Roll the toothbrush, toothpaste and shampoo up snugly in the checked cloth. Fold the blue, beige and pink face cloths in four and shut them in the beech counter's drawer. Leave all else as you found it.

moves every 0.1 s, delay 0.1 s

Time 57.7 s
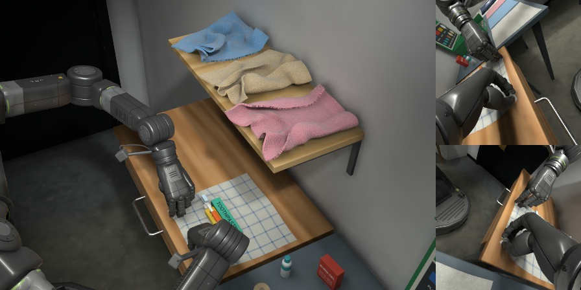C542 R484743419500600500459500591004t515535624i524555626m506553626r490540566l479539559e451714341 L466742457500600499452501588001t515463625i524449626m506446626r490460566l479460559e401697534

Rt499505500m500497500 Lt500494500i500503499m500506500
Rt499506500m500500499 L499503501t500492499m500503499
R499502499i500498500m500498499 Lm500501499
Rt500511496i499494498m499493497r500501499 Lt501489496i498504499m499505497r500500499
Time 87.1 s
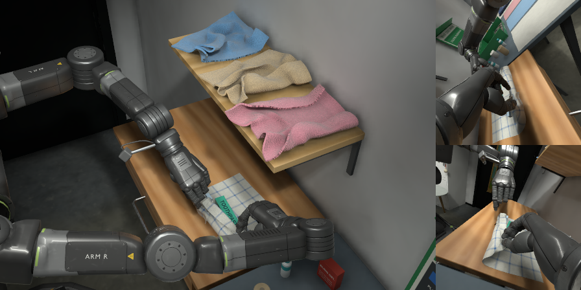C542 R510732432455587518462463585000t517540625i524552625m508549627r490543556l478542551e470691390 L479728453522598504445509583017t515476624i515430625m506457574r490460566l479461559e406680531

L500513490506501500500
L500513492504500500500
L501513493503500500500
L503512496
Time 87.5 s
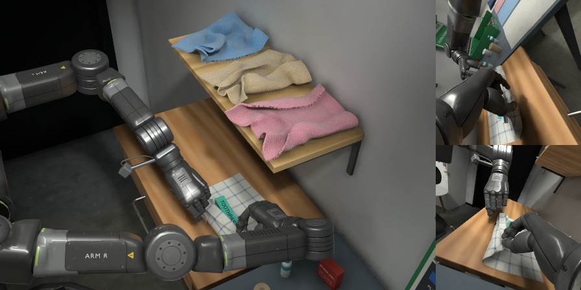C542 R510732432455587518462463585000t517540625i524552625m508549627r490543556l478542551e470691390 L479734449522597513446501584020t515478624i515429625m506457574r490460566l479461560e410681526

L503511497
L503508500
L502505500
L501502500
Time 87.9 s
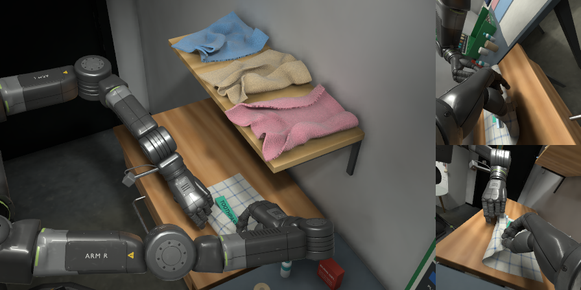C542 R510732432455587518462463585000t517540625i524552625m508549627r490543556l478542551e470691390 L481739447522597514446500584020t515478624i515429625m506457574r490460566l479461560e411683523

hold
hold
hold
L500499501500500499500
L501500502500501499500
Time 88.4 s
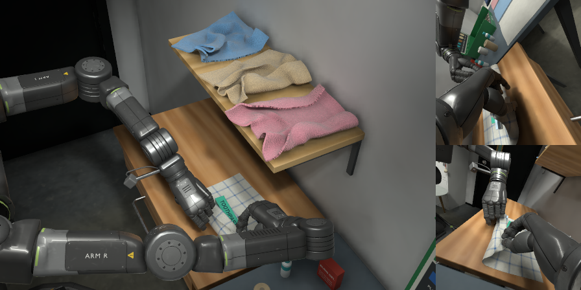C542 R510732432455587518462463585000t517540625i524552625m508549627r490543556l478542551e470691390 L482740447522597514446500584020t515478624i515429625m506457574r490460566l479461560e411684523

L504501502501502498500
L506502503501503498500
L506503503501504498500
L506503503501503498500
